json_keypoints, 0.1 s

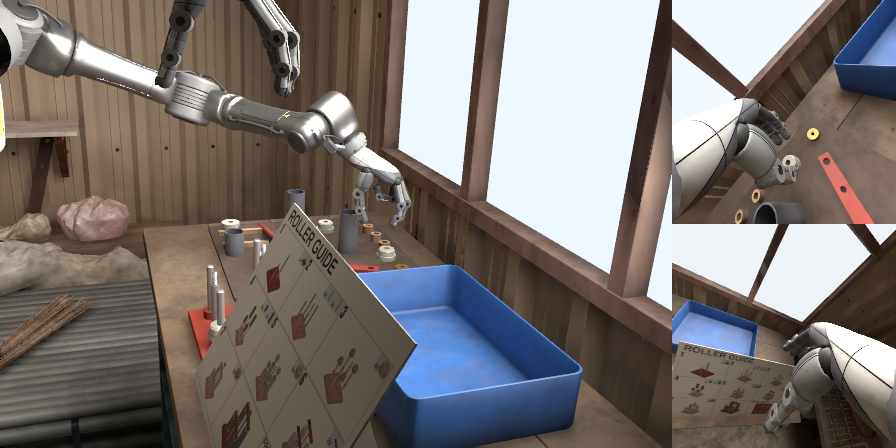R 596 -372 470, 0 0 -100, 100 -7 0, 104, tips 9 -10 133, 25 112 135, 7 113 135, -11 113 131. L 802 255 109, -1 -1 -100, -100 6 1, 44, tips 14 -21 134, 26 -81 135, 7 -81 135, -11 -43 71. Base. Camera 715 -1088 569, 0 94 -33, 100 1 4
{"right": {"points": [596.2, -372.6, 590.0, 534.2, -368.3, 470.2, 657.6, -376.3, 469.8], "thumb": [8.8, -10.0, 133.1], "index": [24.9, 112.2, 134.9], "middle": [6.5, 112.7, 135.3], "ring": [-11.4, 113.1, 131.3]}, "left": {"points": [803.4, 255.9, 229.4, 770.7, 256.9, 109.6, 834.3, 253.4, 109.2], "thumb": [13.7, -21.1, 133.8], "index": [25.7, -80.8, 135.2], "middle": [6.9, -81.0, 135.4], "ring": [-10.8, -43.5, 71.0]}, "base": [0.0, 0.0, 0.000]}

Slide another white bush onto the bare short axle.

{"right": {"points": [596.4, -372.8, 589.8, 534.3, -368.5, 470.0, 657.7, -376.5, 469.6]}, "left": {"points": [821.9, 283.3, 200.3, 790.1, 284.3, 80.3, 854.1, 283.0, 80.3], "thumb": [13.7, -21.0, 133.8], "middle": [6.8, -81.2, 135.4], "ring": [-10.8, -43.6, 70.8]}, "base": [-0.1, 0.1, 0.000]}
